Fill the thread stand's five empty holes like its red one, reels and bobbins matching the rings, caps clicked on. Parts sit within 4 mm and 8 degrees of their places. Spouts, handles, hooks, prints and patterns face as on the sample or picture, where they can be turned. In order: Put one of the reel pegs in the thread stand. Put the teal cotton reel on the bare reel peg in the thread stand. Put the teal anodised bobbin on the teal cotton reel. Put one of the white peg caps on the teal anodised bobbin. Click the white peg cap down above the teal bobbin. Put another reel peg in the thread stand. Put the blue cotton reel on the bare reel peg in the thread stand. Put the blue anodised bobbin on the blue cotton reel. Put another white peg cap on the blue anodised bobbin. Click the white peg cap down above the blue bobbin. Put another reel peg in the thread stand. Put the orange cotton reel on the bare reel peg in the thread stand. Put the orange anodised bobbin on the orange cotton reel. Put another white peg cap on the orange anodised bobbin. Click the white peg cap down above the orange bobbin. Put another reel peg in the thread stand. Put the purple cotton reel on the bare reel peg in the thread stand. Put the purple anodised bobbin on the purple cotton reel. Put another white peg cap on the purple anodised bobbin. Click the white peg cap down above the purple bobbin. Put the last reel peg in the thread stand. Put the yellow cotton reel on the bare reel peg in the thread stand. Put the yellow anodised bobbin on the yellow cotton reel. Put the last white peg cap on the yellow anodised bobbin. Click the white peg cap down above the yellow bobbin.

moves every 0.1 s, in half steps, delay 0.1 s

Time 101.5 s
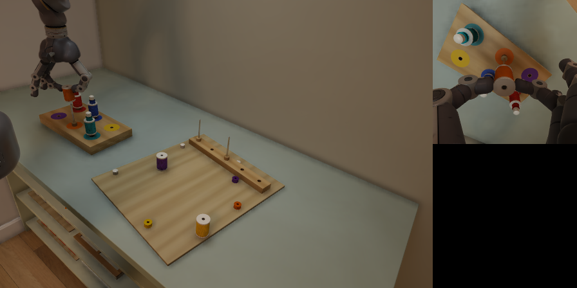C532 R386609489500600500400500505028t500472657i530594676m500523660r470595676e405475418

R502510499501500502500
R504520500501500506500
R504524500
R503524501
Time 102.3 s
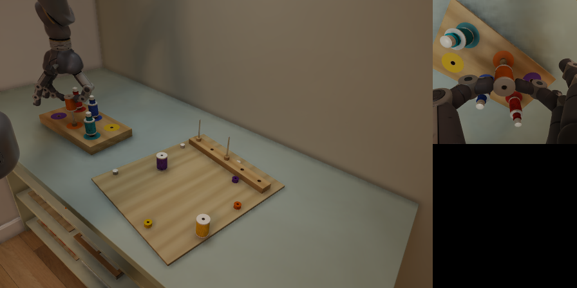C532 R386620488498600500400498505028t500472657i530594676m500523660r470595676e407481421

R498546501t500501500m500497499r500499500
R498530501t500499500m500501500r500501500
R501514497t500498500m500502500r500501500
Rt500497500m500503500
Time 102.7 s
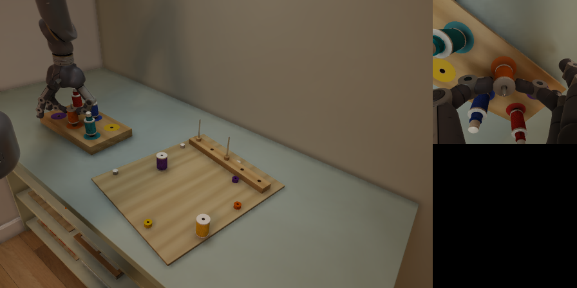C532 R386630489498600500400498505029t500472658i530594676m500524660r470595676e407488425

Rt500496500m500504500
R500500500t500496500i500514493m500505500r500514492
Rt500498500i500517491r500517491
Ri500517490r500516490
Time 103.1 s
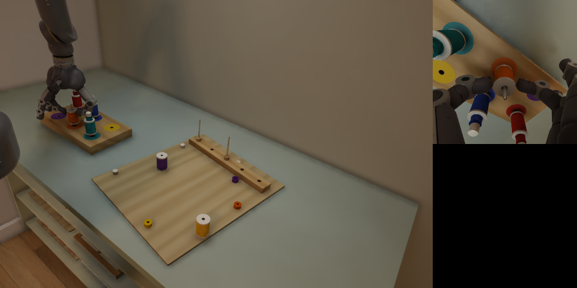C532 R386631488498600500400498505037t500468657i530597675m500529660r470598675e407488425

R500496500i500516489r500515489
R500480500i500513490r500513490
R500456500i500510492
R504426498r500505496
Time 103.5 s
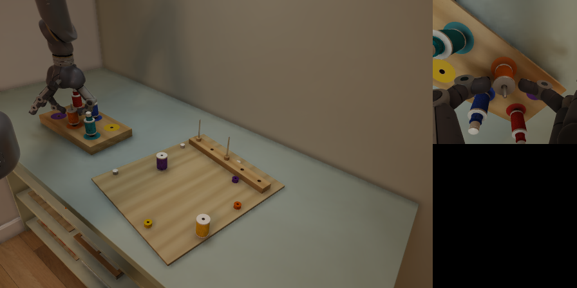C532 R386629488498600500400498505040t500467657i530619662m500531660r470619661e407486425

R510406493t500505501i500503497m500496500
R534412479m500495500r500501499
R561432465t500505500i500501499m500495500
R580462455497502499500t500501499i500500501m500497499r500499501
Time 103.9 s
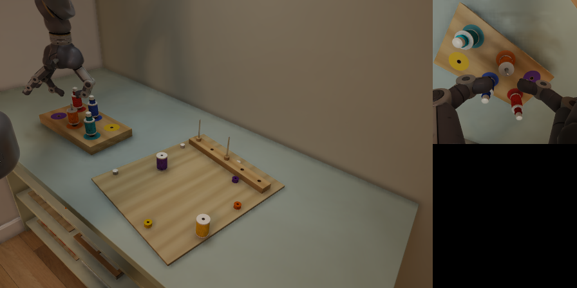C532 R389611486498600501400498505035t500470658i530624657m500528660r470624657e409474417

R592488448t500501500i500501500m500498500r500501500
R595508444498502501500t500499499i500499501m500497499r500499501e541476471
R595516444t500502499i500495504m500494498r500496503e541484476
R596518446499502498500t500501500i500500499m500501500r500500499e547490477
